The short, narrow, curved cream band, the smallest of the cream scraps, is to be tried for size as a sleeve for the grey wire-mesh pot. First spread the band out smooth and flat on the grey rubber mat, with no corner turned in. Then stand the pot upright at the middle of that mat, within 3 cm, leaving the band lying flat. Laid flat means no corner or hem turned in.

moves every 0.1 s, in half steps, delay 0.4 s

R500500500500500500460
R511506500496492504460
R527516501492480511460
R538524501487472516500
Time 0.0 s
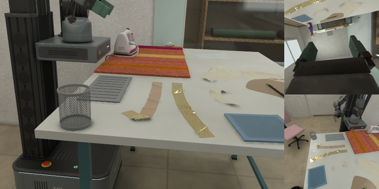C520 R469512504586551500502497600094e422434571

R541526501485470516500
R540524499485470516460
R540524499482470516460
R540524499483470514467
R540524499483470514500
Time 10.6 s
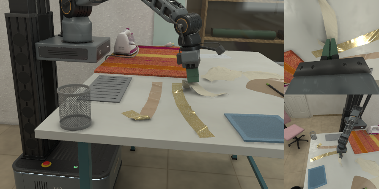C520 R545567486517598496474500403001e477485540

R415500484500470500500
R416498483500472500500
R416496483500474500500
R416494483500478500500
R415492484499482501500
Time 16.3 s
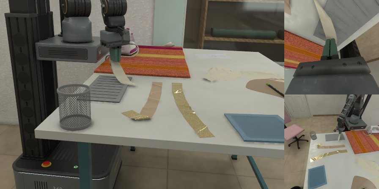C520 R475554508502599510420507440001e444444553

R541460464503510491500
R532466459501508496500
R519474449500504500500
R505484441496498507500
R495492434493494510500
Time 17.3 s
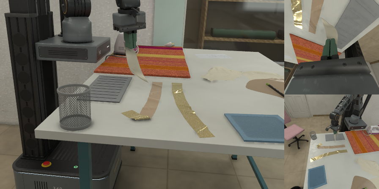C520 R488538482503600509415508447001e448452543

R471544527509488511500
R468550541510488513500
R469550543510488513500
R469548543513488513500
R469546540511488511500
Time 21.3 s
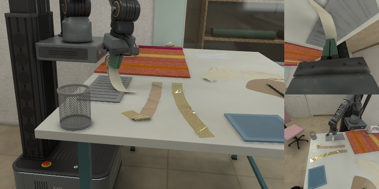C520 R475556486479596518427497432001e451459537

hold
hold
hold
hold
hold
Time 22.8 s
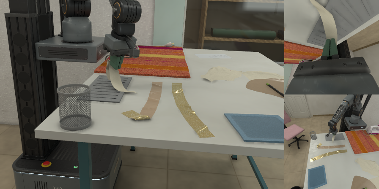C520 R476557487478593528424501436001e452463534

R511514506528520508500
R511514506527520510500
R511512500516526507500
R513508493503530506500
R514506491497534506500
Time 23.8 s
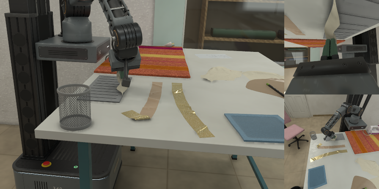C520 R483563487492576564402507480001e454486522

R514506491497534506500
R514506491497536506500
R514506491499536507500
R513506493499534507500
R510506496499528507500
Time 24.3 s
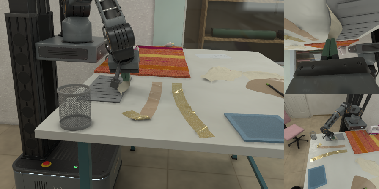C520 R486565484509578562401502512001e452486521

R503504500497520506500
R489502511490502504500
R478500523483482506500
R474498527480472506500
R474498527480470503500
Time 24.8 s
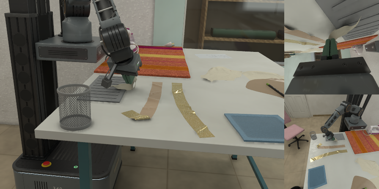C520 R489567483521580556408496539001e451483521

R472498529479470502500
R471498530479470502500
R472498529480470500500
R474498527480470497500
R474496530482470496500
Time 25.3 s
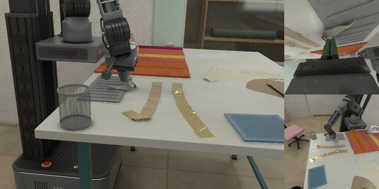C520 R482566489506590544402498518001e451470528

R475496529482474496500
R485498516489484497500
R494500506
hold
hold
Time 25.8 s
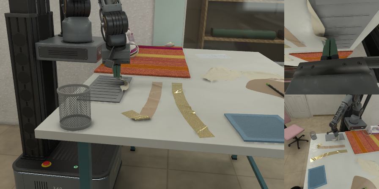C520 R475566497499596527400502490001e448458537

hold
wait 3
R487506510501488499500
R475510520504474496500
R469512523506470494500
R471512522504472496500
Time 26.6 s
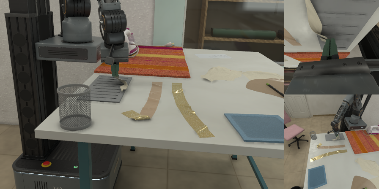C520 R474566498499597525401502488001e448457538

R482508516503482497500
R494502506
hold
hold
hold
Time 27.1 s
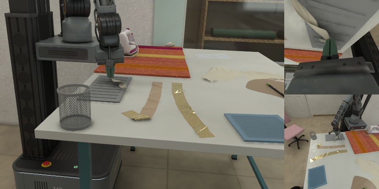C520 R468569503496596528406506466001e446456538

hold
hold
hold
hold
hold
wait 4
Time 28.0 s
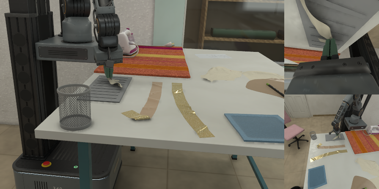C520 R468569503496596528406507466001e446456538

hold
R490480485502506507500
R481462471504510513500
R477456466506510514500
R477456466507510515500
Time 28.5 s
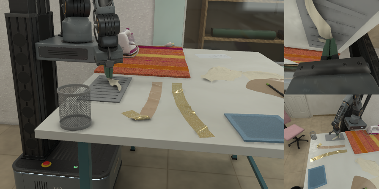C520 R468569503496596528406507466001e446456538

R477456466507510513500
R478456465507512510500
R481458462504512501500
R481462459504510493500
R480462458503510489500
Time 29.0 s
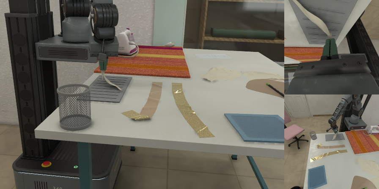C520 R462557495487593534403496475001e443456537

R481462456503510489500
R482460458503510489500
R482464461503510489500
R488478475501508493500
hold
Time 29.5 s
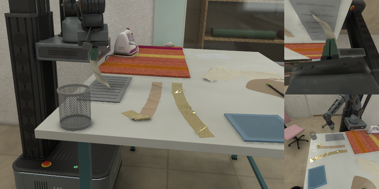C520 R456546484496592539401502486001e438457534

hold
R500500500
hold
hold
hold
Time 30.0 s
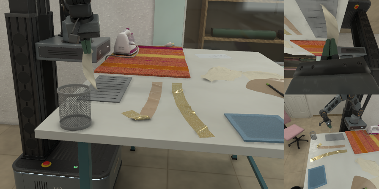C520 R454541478503592540401507491001e435458532

hold
hold
hold
hold
hold
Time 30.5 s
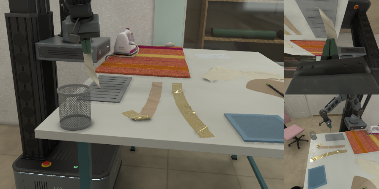C520 R454541478503592540401507491001e435458532

hold
hold
hold
hold
hold
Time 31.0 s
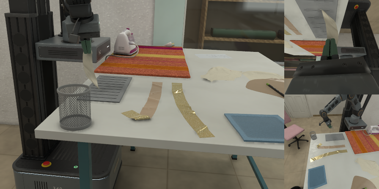C520 R454541478503592540401507491001e435458532

hold
hold
hold
hold
hold
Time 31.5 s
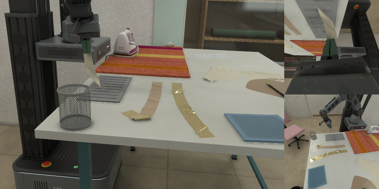C520 R454541478503592540401507491001e435458532

hold
hold
hold
hold
hold
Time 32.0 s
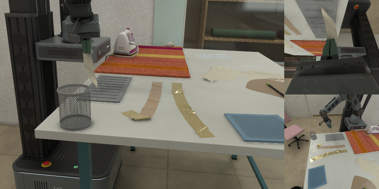C520 R454541478503592540401507491001e435458532

hold
hold
hold
hold
hold
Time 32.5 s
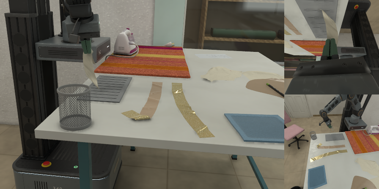C520 R454541478503592540401507491001e435458532

hold
hold
hold
hold
hold
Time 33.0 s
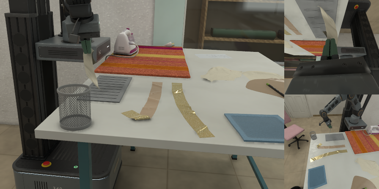C520 R454541478503592540401507491001e435458532

hold
hold
hold
hold
hold
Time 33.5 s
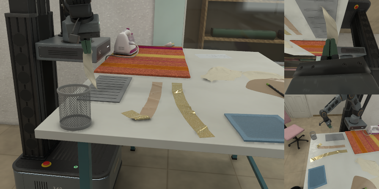C520 R454541478503592540401507491001e435458532

hold
hold
hold
hold
hold
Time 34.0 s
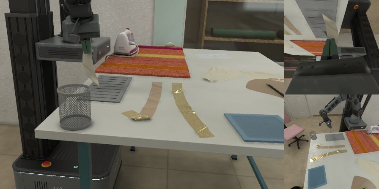C520 R454541478503592540401507491001e435458532

hold
hold
hold
hold
hold
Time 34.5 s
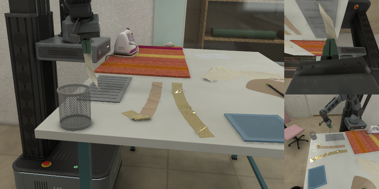C520 R454541478503592540401507491001e435458532

hold
hold
hold
hold
hold
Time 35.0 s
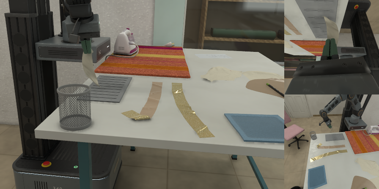C520 R454541478503592540401507491001e435458532

hold
hold
hold
hold
hold
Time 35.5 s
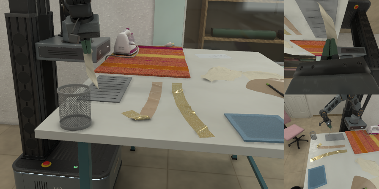C520 R454541478503592540401507491001e435458532

hold
hold
hold
hold
hold
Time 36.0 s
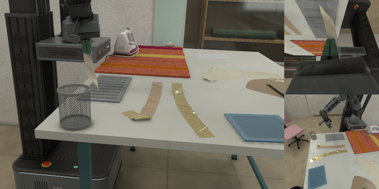C520 R454541478503592540401507491001e435458532

hold
hold
hold
hold
hold
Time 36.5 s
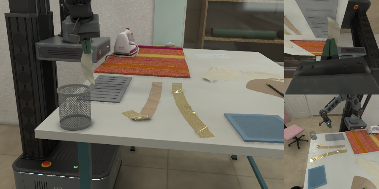C520 R454541478503592540401507491001e435458532

hold
hold
hold
hold
hold
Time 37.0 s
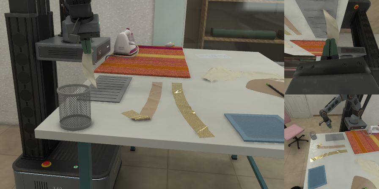C520 R454541478503592540401507491001e435458532

hold
hold
hold
hold
hold
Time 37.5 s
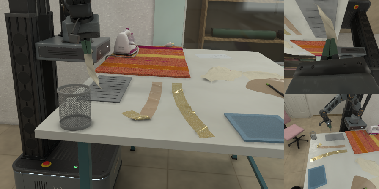C520 R454541478503592540401507491001e435458532

hold
hold
hold
hold
hold
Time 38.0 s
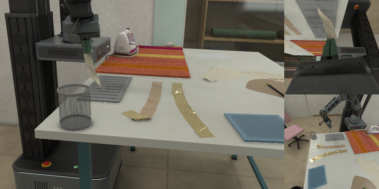C520 R454541478503592540401507491001e435458532

hold
hold
hold
hold
hold
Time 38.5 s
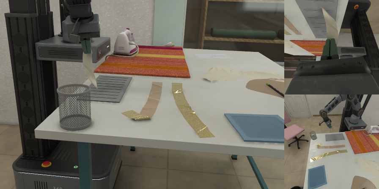C520 R454541478503592540401507491001e435458532

hold
hold
hold
hold
hold
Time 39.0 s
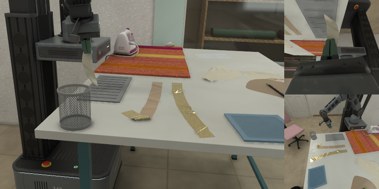C520 R454541478503592540401507491001e435458532

hold
hold
hold
hold
hold
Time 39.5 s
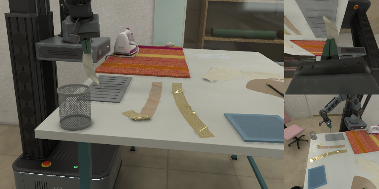C520 R454541478503592540401507491001e435458532

hold
hold
hold
hold
hold
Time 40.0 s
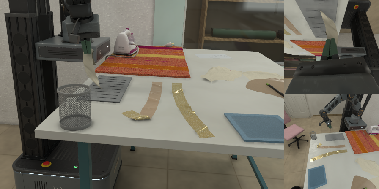C520 R454541478503592540401507491001e435458532

hold
hold
hold
hold
hold
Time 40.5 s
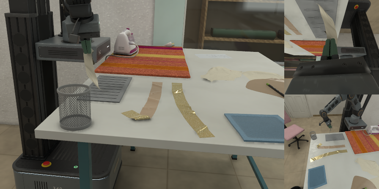C520 R454541478503592540401507491001e435458532

hold
hold
hold
hold
R514514517504502496500
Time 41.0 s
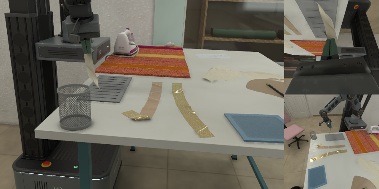C520 R454541478503592540401507491001e435458532

R527526532508506494500
R532532539511508494500
R532532539511508494500
R532532539511508494500
R532530536511508494500
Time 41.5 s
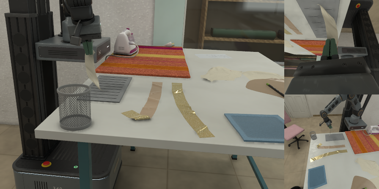C520 R457544481506590542401510493001e436458532

R532530536510508493500
R530530538510508493500
R530530538511508494500
R532532536510508496500
R530532538510508496500
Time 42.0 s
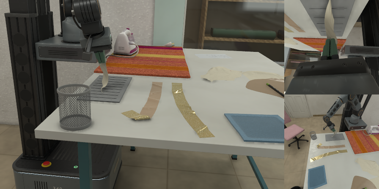C520 R465553492515585551401516502001e439460531

R529528536510508496500
R517516522
R506506506503502500500
R500500500
hold
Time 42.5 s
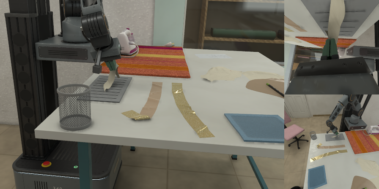C520 R474561502522579557403520511001e443463530

hold
hold
hold
hold
hold
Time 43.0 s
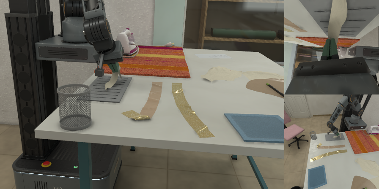C520 R475562503523578558403520512001e443463530

hold
hold
hold
hold
hold
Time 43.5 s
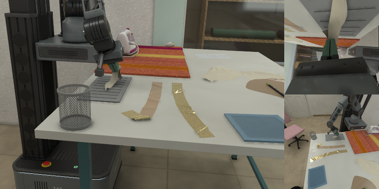C520 R475562503523578558403520512001e443463530

hold
hold
hold
hold
hold
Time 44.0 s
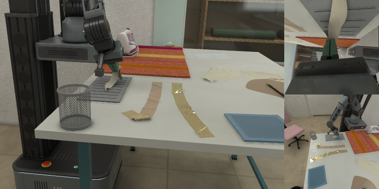C520 R475562503523578558403520512001e443463530

hold
hold
hold
hold
hold
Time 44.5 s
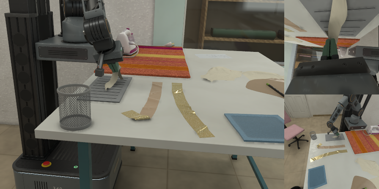C520 R475562503523578558403520512001e443463530

hold
hold
hold
hold
hold
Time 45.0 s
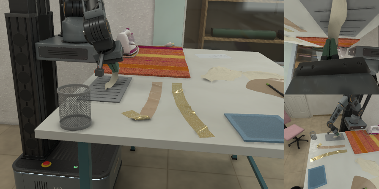C520 R475562503523578558403520512001e443463530

hold
hold
hold
hold
hold
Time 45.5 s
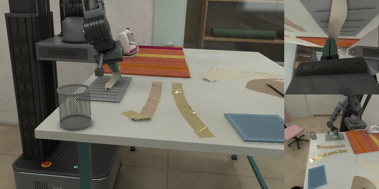C520 R475562503523578558403520512001e443463530

hold
hold
hold
hold
hold
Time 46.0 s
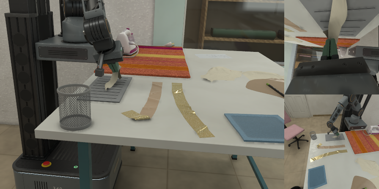C520 R475562503523578558403520512001e443463530

hold
hold
hold
hold
hold
